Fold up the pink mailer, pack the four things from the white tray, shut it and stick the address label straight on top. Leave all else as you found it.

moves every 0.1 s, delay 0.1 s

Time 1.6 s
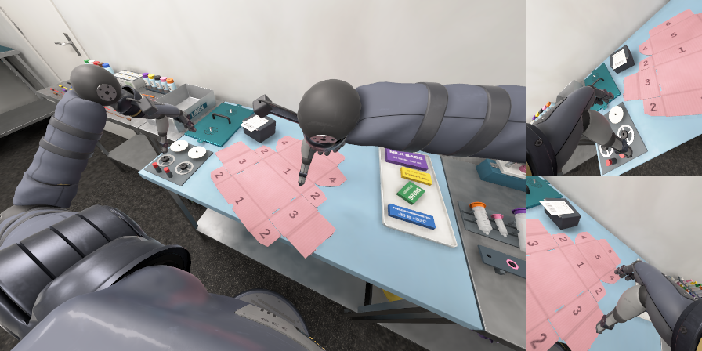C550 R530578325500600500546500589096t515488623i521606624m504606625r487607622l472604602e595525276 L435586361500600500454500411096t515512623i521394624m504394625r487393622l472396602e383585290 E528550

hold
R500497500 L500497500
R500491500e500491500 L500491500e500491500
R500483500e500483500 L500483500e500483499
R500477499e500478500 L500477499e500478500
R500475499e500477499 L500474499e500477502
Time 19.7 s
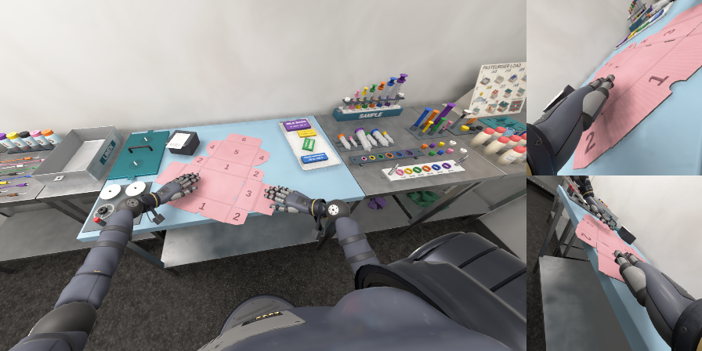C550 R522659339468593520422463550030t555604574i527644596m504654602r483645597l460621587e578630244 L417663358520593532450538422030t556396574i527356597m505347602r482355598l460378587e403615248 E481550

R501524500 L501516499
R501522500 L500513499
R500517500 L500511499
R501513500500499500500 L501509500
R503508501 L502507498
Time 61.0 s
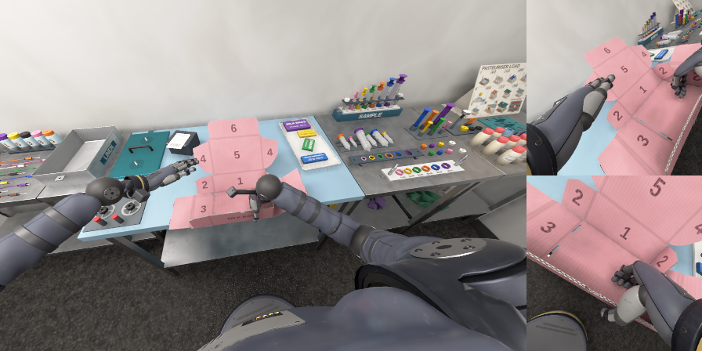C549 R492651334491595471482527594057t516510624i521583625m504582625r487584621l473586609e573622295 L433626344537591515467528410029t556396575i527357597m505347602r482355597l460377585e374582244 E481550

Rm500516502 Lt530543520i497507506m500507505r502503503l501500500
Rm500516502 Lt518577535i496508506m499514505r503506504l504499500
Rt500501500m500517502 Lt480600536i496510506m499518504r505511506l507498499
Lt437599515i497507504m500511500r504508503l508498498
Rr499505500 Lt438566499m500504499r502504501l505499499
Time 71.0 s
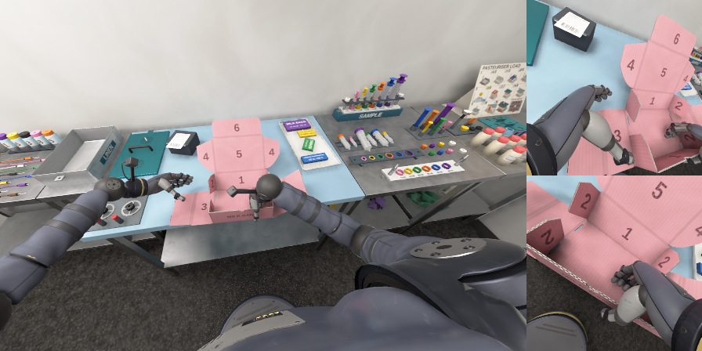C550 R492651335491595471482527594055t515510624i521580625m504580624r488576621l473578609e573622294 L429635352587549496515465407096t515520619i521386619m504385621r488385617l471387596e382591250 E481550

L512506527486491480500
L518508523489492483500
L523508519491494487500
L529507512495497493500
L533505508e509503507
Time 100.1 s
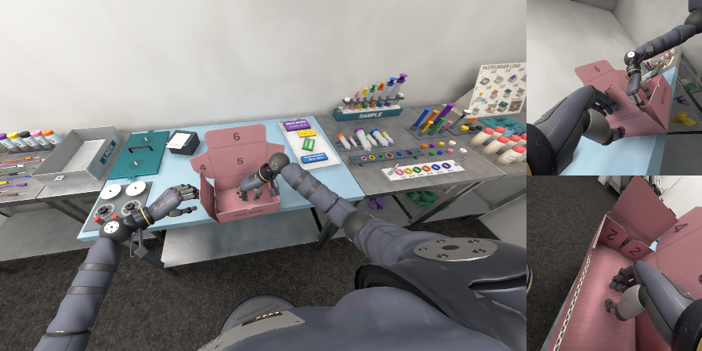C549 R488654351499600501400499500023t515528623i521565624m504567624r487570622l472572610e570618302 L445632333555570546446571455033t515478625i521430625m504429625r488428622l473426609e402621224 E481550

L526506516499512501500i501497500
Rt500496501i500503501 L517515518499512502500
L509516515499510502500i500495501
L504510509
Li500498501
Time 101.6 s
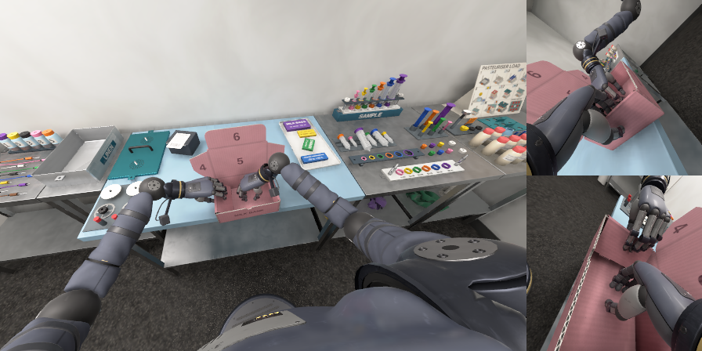C549 R488654351499600501400499500024t515528623i521566624m504568625r487570622l472572610e570618302 L458645345528591530407533485030t515476625i521431626m504431625r487436622l473435609e403613254 E481550

L503518509513491526500t500490498r500501500
L503511507511492519500t500490498i500504499m500501500
L501507506507494512500t500489498i500506499r500502500
L498505506i500507499
L496504505t499487497m500502500
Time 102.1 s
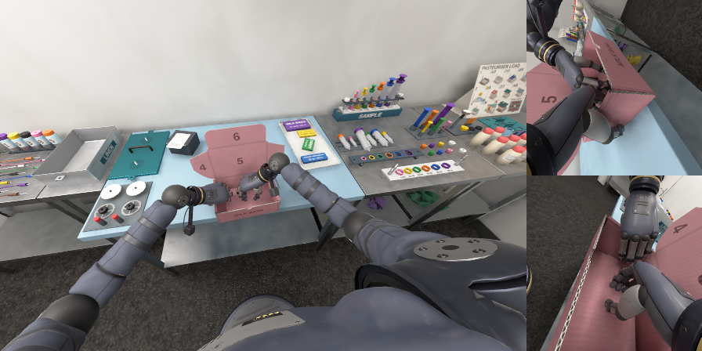C549 R488654352499600502400499500024t515528623i520567624m504568625r487570622l472572610e570618303 L457651348484586549403497475025t516473624i521432625m504434625r488437622l473436609e404614253 E481550

L495504505500500500500t499485496i500508498
L494504505501501498500
L493504504501503496500t499484496i500510498m500503499
L493503504501503495500t499484495i500511497m500504498r500503499
L493502504501502496500
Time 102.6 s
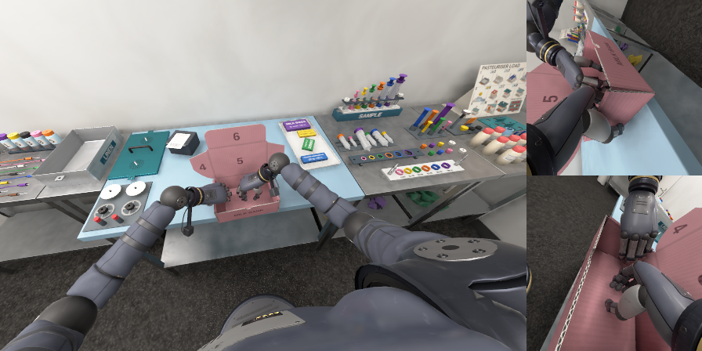C549 R487653352499600502400499500024t515528623i520567625m504569625r487570622l472572610e570618303 L456651348488586550403499477023t516470624i521432625m504434625r487437622l473436609e402613252 E481550

L494502504501502496500t499484495i499514496m500506498r500505498
L494501503501502496500
L494500503501502496500t498483495i499515496m500507498
L494500503502502496500
R502510499499500499500 Lt499482494i499515496m500507498r501506498l500501500
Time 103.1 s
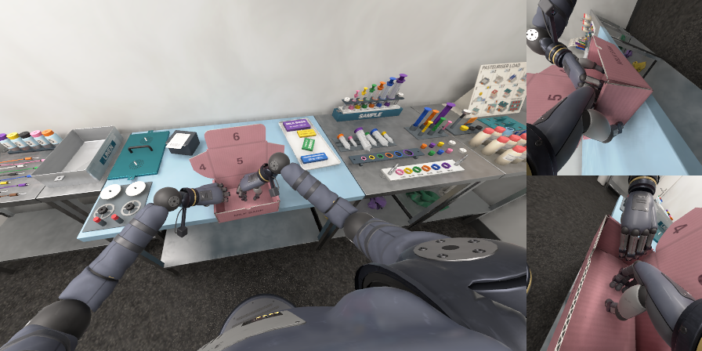C549 R487653351499600501400499500024t515528623i520567625m504569625r487570622l472572610e570618302 L455651348497586551402507482018t516467623i521433625m504434625r487437622l473436609e400613250 E481550

L497500504501500498500t499482494i499515496m500507498l500502500
Li499515495m500507497r501506498
Lt499482493m501507497r501506498l500502500
R502510499 Lt499481492i500513495m501507497
Lt499481492i500511496r501505498l500502500
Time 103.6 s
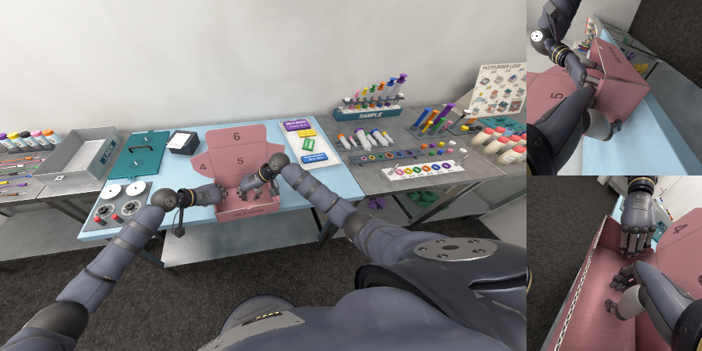C549 R488653351499600501400499500024t515528623i520567624m504568625r487570622l472572610e570618302 L454651348499585552402510483007t516462622i521441624m504440623r488440621l473438609e400613249 E481550

Lt499480492
Lt499479491i499510496r500505498
Lt499478490i499511496m500505498l500501500
L501501504501501498500t500476489i499512495m500506498l500502500
L501502504i499513495m500507498r501506498
L501503504501501497500t500475488
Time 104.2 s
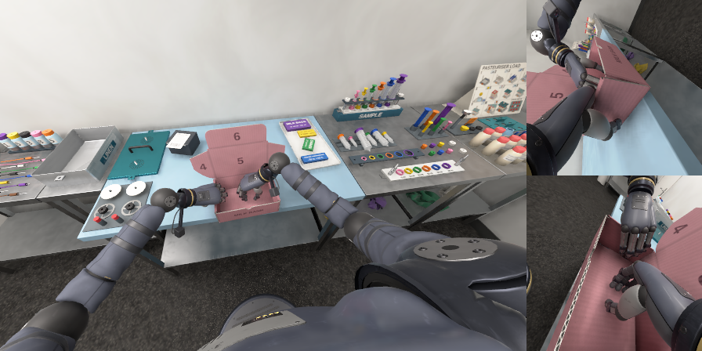C549 R488653351499600501400499500024t515528623i520567624m504568625r487570622l472572610e570618302 L454651348500585552402510483004t516461622i521443623m505442623r488441620l473440609e400613249 E481550

Li500513495
L500503504t500474488l501502500
hold
hold
L501506504t499480492i499509497m500504498r500505498
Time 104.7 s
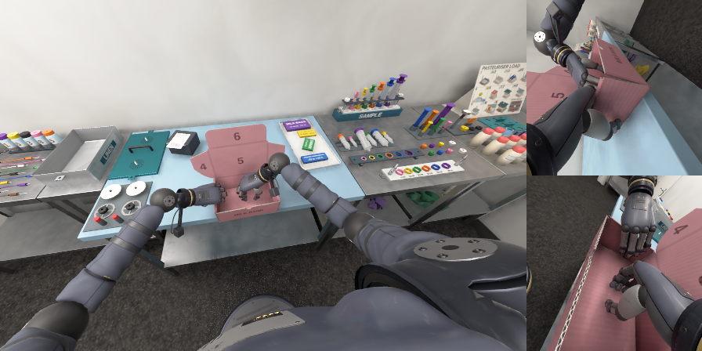C549 R488654352499600501400499500025t514528623i520567625m504569625r487570622l472572610e570618302 L454651348502585553402512484004t516461622i521443624m504442623r488442621l473440609e400613249 E481550

L501508504t498485495i499506498m500503499r500504498
L500512503t497488496i500505498m500502499
L500515503t497490497i500503499r500504499
L500517503t499491497i500502499m500501499r500503499
L499520503t503488496i500502499m500499501r500499501l500501500
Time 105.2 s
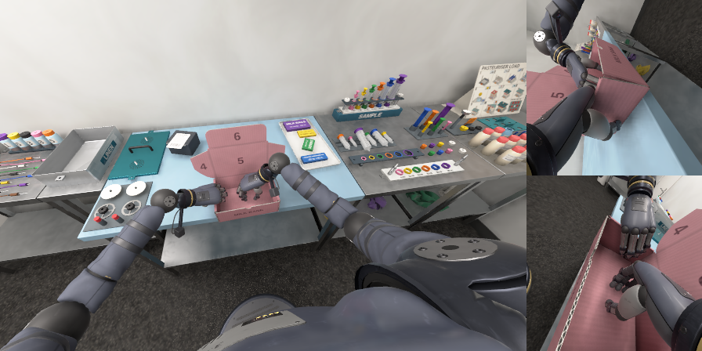C549 R488654352499600502400499500025t514528623i520568625m504569625r487570622l472572610e570618303 L455652349502585553402513484005t514463623i521444624m504442623r488442620l473441609e401613250 E481550

Rt501497501 L499521502500501500500t503488496r500499501
L499522502t503489497i500501500
L498522502r500501500
L498521502
Lt504489497
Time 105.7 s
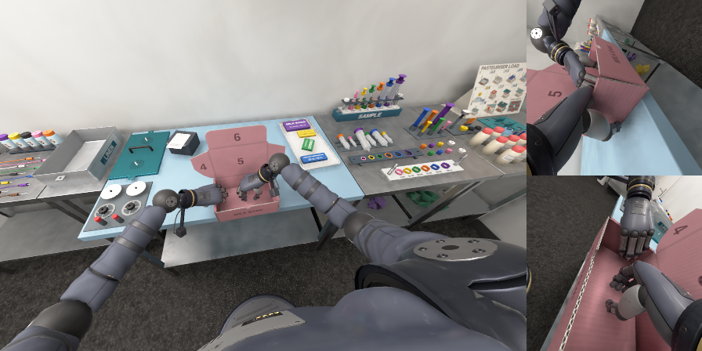C549 R487654352498600502400498500025t513528623i520568625m504569625r487570622l472572610e569618303 L455653349502585552402512483007t512465623i521444623m504441624r488442621l473441610e401614251 E481550

hold
Rt502496501
Lm500499500
L498519502t503492498
L498513502501501500500t501497499m499500500
L499507502t500501500i500499500m500499500r500499500l500499500
L499503502501501500500t500502500i500498500m500498500r500498500l500497500
L499499502501500499500t500503500i500496500m501496500r500496500l500496500
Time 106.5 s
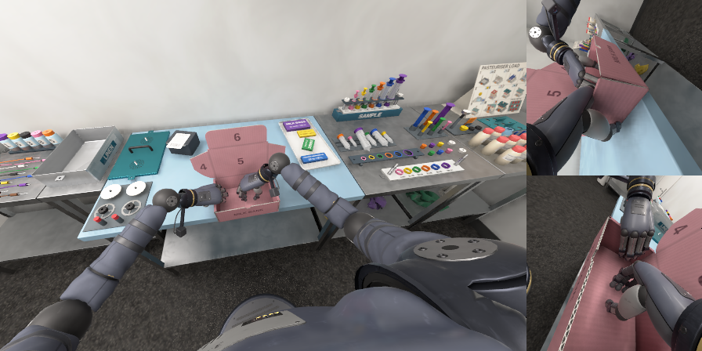C549 R487653351499600501400499500025t514528623i521568625m504569625r487570622l472572610e570618303 L455653349501586551402511483009t512466623i521444624m504441624r488442621l473441610e401613250 E481550

L500497502t500504500i500495500m500496500r500495500l500495500
L500496502t502510500i500489501m500491500r500490500l500490500
L500488500501500500500t502509501i500489502m500491501r500490500l501491500
L501478497m500493501r500492500l500491500
L501468494t501503501i500496501
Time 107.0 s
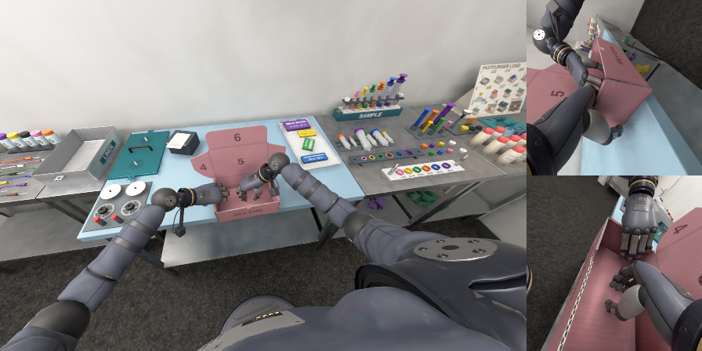C549 R488653351499600501400499500025t514527623i521567625m504569625r487570622l472572610e570618302 L455650348501585552402512483028t513475624i521433625m504431624r488432621l473430610e400613249 E481550

L501462493499500499500i500498500r500498500
L497462493497498496500t501501500
L492466495495496493500
L489476497492493487500
L488485500489490482500
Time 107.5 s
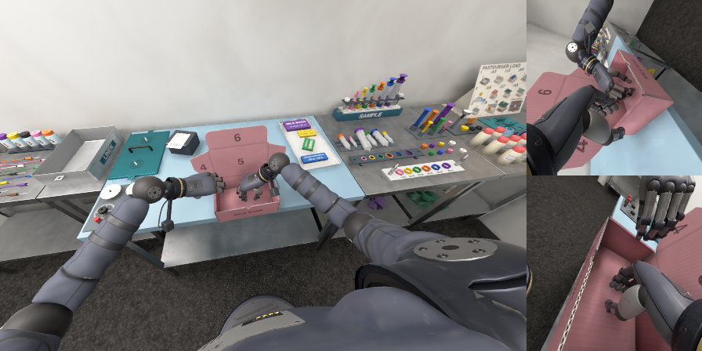C549 R488653351499600501400499500025t514527623i521567625m504569625r487570622l472572610e570618302 L454631344504587549404516479035t515478625i521428625m504428625r488428621l473426610e394608249 E481550

L486490501487488480500
L484491502486488480500
L483493502487489480500
L484494502487489480500
L484495503487488480500
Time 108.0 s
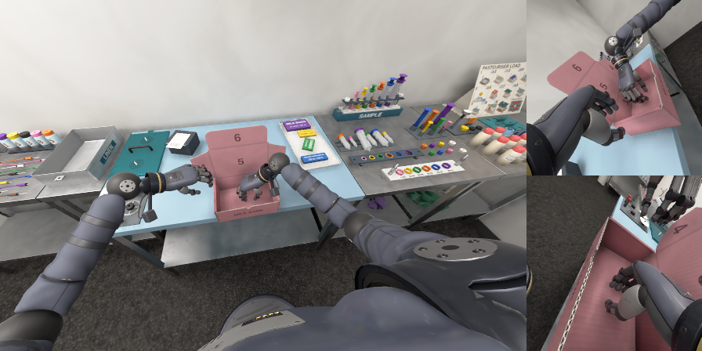C549 R488653351499600501400499500025t514527623i521567625m504569625r487570622l472572610e570618302 L447624343528591532421540454035t515478624i521428625m504428625r488428621l473426610e393609246 E481550

L483495505487488480500
L482497507488487481500
L481498509489485482500
L479501511490483483500
L478503514490481484500
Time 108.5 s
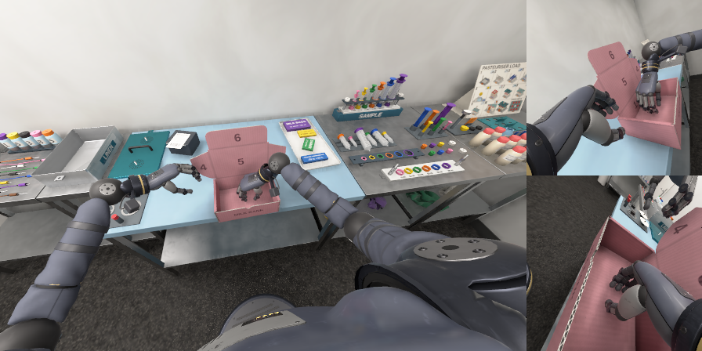C549 R488653351499600501400499500025t514527623i521567625m504569625r487570622l472572610e570618302 L439621344553582522452551428035t515478624i521428625m504428625r488428621l473426610e393611242 E481550

L477505517491480485500
L479507519491480486500
L488507521492483488500
L498507522494487491500e504501507
L512506516496492495500
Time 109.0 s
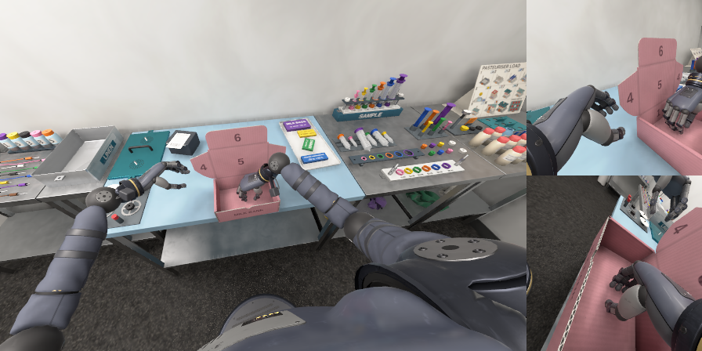C549 R488653351499600501400499500025t514527623i521567625m504568625r487570622l472572610e570618302 L429622353565569530494545411035t515478624i521428625m504428625r488428621l473426610e395613240 E481550

L522504507
L521503494
L515503483500500500500
L512503478500500498500
L516503478501500496500
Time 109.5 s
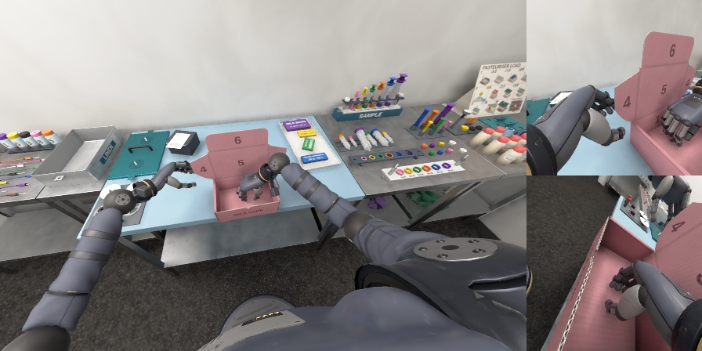C550 R488653351499600501400499500025t514527623i521567625m504569625r487570622l472572610e570618302 L437624353566567533503542409036t515478624i521427625m504428625r488428621l473426610e396614238 E481550

L523501482500499494500
L530498488498498492500
L534495497496495490500
Rt501498501 L535495506495492490500
L535496513494489490500i501501500
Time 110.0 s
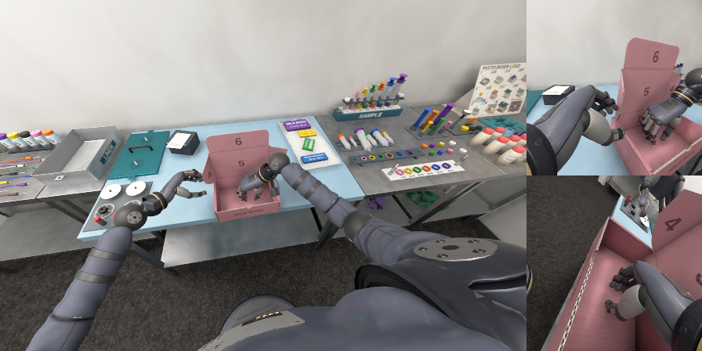C549 R488653351499600501400499500026t514527623i521567625m504568625r487570622l472572610e570618302 L450623345572560535512539409035t515478625i520428625m504428625r488428621l473426610e401619230 E481550

L533497518494488489500
L529499522494486489500
Rt501497501 L525502526494485490500i501499501e556514515
L521503531494485490500i501498501e546507519
L517504531494486491500e538502521
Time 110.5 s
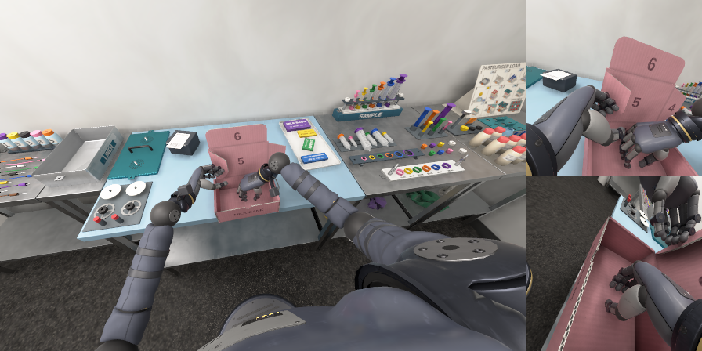C549 R488654351499600501400499500025t514528623i521567625m504569625r487570622l472572610e570618302 L465621354573549547540524412034t515478624i521429625m504429625r488428621l473426610e426630236 E481550

L510503522496491495500i499499500m500498501e524500514
Le509499506
hold
Lm499496501
Lm499495501
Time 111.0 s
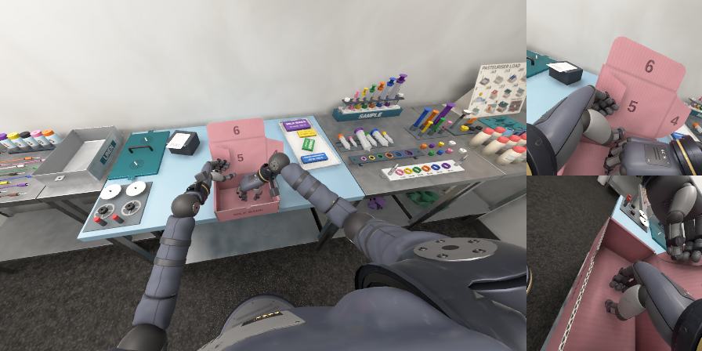C549 R488654351499600501400499500025t514528623i521568625m504569625r487570622l472572610e570618302 L469622362570546554553516417034t515478624i521428626m504430625r488428621l473426610e437631241 E481550

R500501502500500500500
hold
Lm500495501
hold
hold
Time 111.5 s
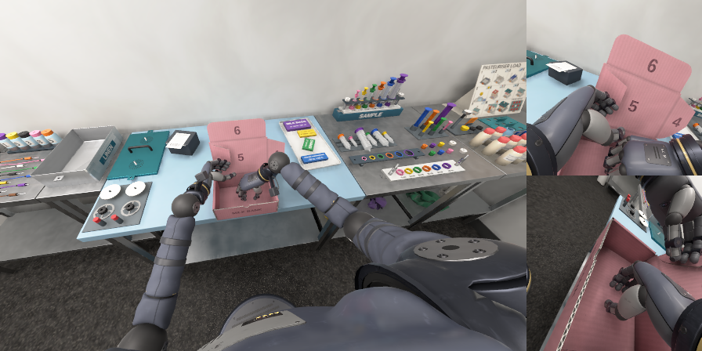C550 R487653351499600501400499500027t515527624i521569625m504569625r487570622l472572610e570617302 L469622362571546554553516417035t515478624i521428626m504428625r488428621l473426610e437631240 E481550

hold
hold
hold
R500500500
Lm499500500
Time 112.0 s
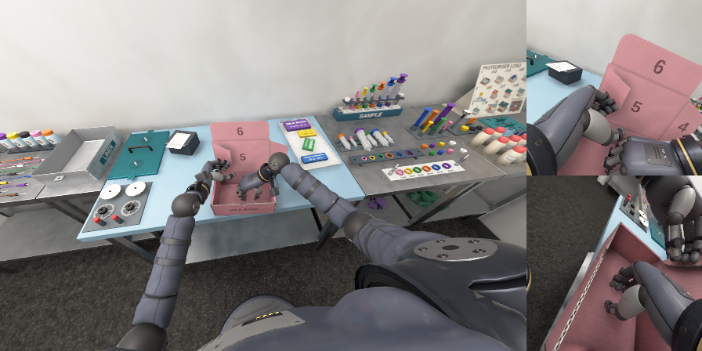C550 R488653351499600501400499500028t515526624i521569625m504569625r487570622l472572610e570617302 L469622362571546554553516417037t515478624i521428626m504425626r488428621l473426610e437631241 E481550

Lm500502500
Lm500503500
L500500498t500504500i501495499m501498499r500496500l500496500
Rt500499500i500501500m500501500r500501500l500501500 L501500488502504502500t500508500i501489499m500493499r500492500l500491500e479499493
Rt500497500i500502500m500502500r500502500l500502500 L502499478503508504500i501489499e458496487
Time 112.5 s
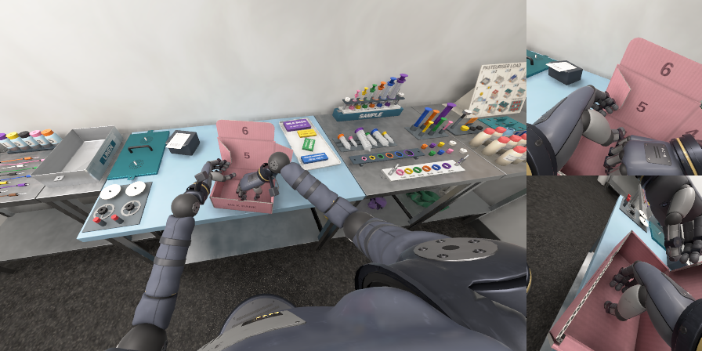C550 R487653351499600501400499500029t515525624i521569625m504569625r487570622l472572610e570617302 L469622361571546553552516416039t515480624i521426625m504425625r488425621l473423610e437631240 E481550

Ri500503500m500503500r500502500l500503500 L501499472504509506500i500491500e455493484
Rt500497500r500502500 L499498472504510506500i500497500e460492484
L490498474504511507500i499502501e454486486
L480497478504512508500i499504500
L474497480504512509500
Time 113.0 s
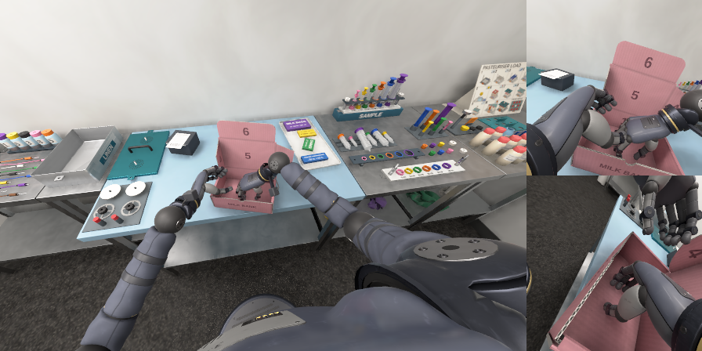C550 R487653351499600501400499500035t515522624i521572625m504572625r487573622l472575610e570617302 L467621347574551544534528410053t515486624i521417625m504420625r488420621l473417610e415627233 E481550

L475497479503511509500i500502500
R501500499 L488500476499508511500
R502499498t501500501 L504502473495504514500
R503493498 L513504471493501516500
R502485499 L514503471493500516500
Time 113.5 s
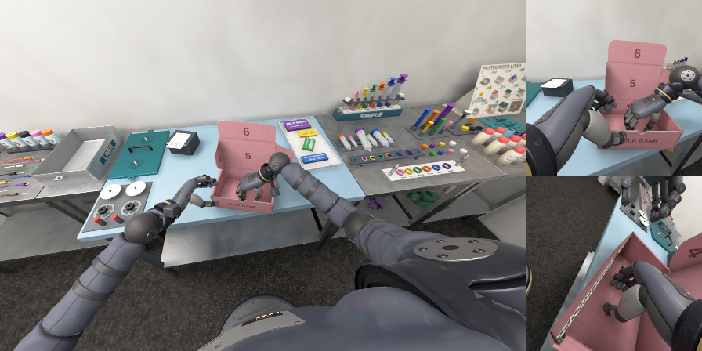C550 R488653351499600501400499500036t515521624i521572625m504572625r487573622l472575610e571617301 L461622334566567533514531406052t515486624i521420625m504420625r488420621l473417610e394615227 E481550

R500472498 L512504472493501515500
R501462495 L512504475493501516500
R508454495 L515504488492501518500
R518453497500501501500 L520502503491501519500
R529464503497508507500 L522501511490501520500
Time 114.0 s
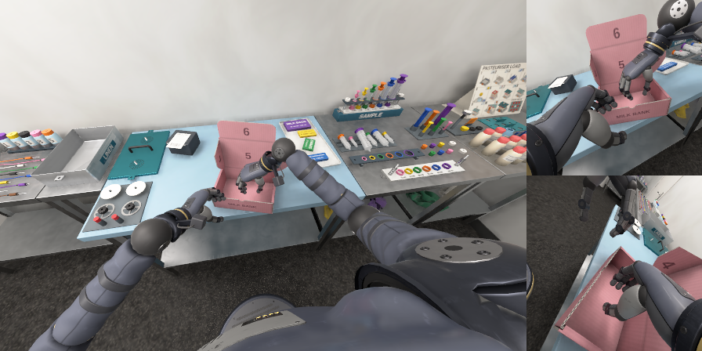C550 R491634349499600502400499500036t515521625i521572625m504572625r487573622l472575610e573614305 L468625323542588522505521402052t515486624i521420625m504420625r488420621l473417610e399618229 E481550

R537478508494515514500 L522502512490501521500
R542487510493519518500 L521503511490501521500
R545491511494520518500e533508463 L519503511491501520500e523484553
R545493511494520518500e527509461 L516505517493501516500e519482545
R544494512493520518500e521508461 L511509526495500511500
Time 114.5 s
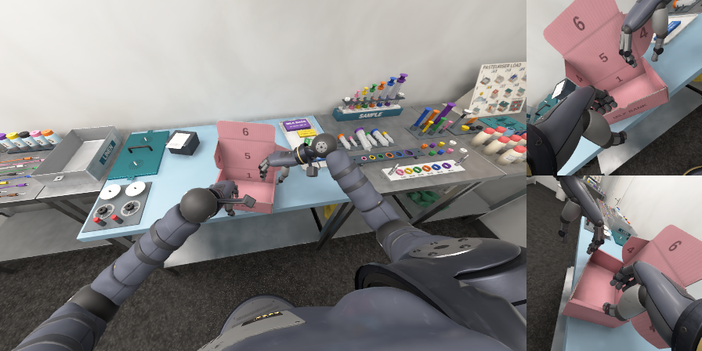C550 R510624353471596497408474530036t515521625i521572625m504572625r487573622l472575610e589614294 L477627329507600505499505400052t515486624i521420625m504420625r488420621l473417610e411615258 E481550

R545494512493520518500e516507462 L506513533497500506500
R542495511494519516500 L501514535
R526497506496512510500 L500509523
L499503509
hold
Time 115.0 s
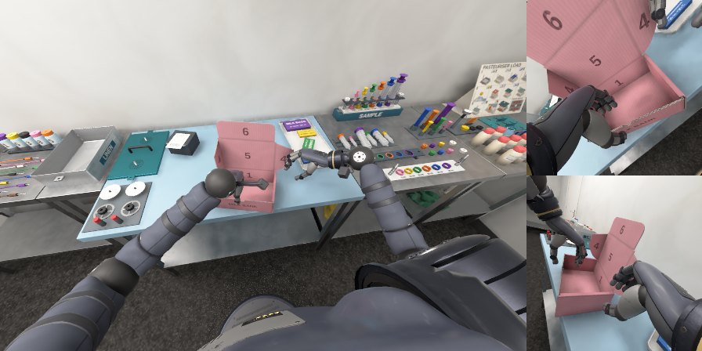C550 R528621358446584500431456558036t515521625i521572625m504572625r487573622l472575610e597618276 L479632343499600501499501400052t515486624i521420625m504420625r488420621l473417610e419610269 E481550

R498500500
R500500500500500500500
hold
L501500499
hold
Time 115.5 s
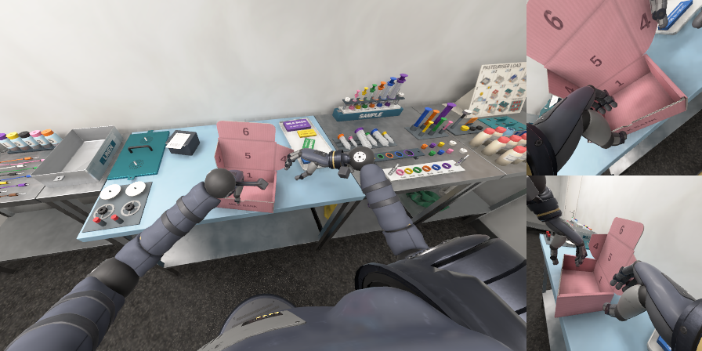C550 R528621358446584500431456558036t515521625i521572625m504572625r487573622l472575610e597618276 L479632343500600501499501400052t515486624i521420625m504420625r488420621l473417610e419610269 E481550

hold
hold
hold
R506501504498509504500 L498510521500510500500
R513503508495518509500 L496521540500520499500
R516504509494521510500 L495528543500521499500
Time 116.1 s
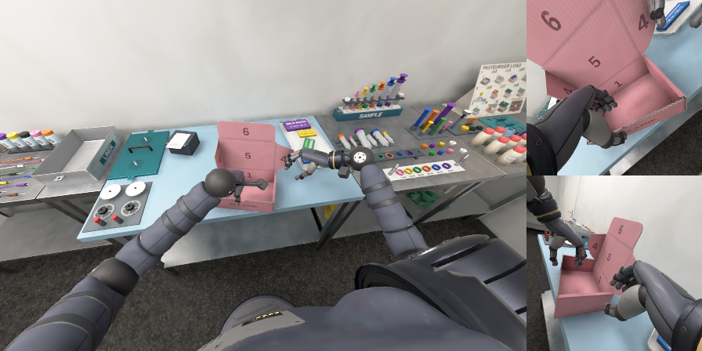C550 R529621359445583502435456562036t515521625i521572625m504572625r487573622l472575610e596619275 L479634346500600501493501400052t515486624i521420625m504420625r488420621l473417610e419609270 E481550

R516504510494521510500 L494537534501517500500
R515506513494521510500 L493550522501510501500t498486500
R514508516493521510500 L492564512t494478500
R494504507500495497500 L499505509501500499500t492482500i500492500m500493500r500492500l500495500
R488501501 Lt491479500
